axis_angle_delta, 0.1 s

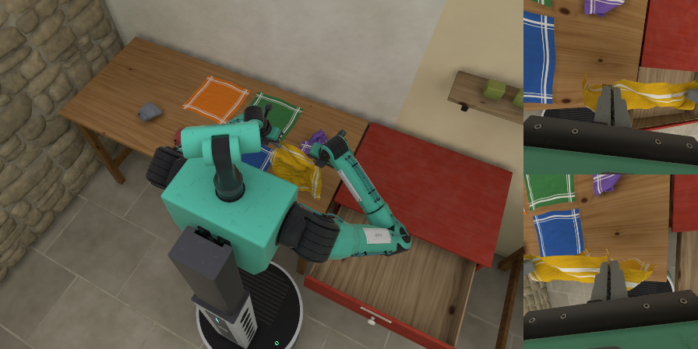R 487 -98 1113, 23 34 -91, 9 -94 -33, 2. L 487 74 1112, 25 -34 -90, -8 -94 34, 2. Base. Camera -332 -339 2385, 44 27 -85, 47 -88 -4

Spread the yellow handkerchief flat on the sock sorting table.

right position: 0.0 0.0 0.0; gripper: 0.0
left position: 0.0 -0.1 0.0; rotation: -0.89 0.11 0.44 0.1; gripper: 0.1
base: 0.0 0.0 0.0
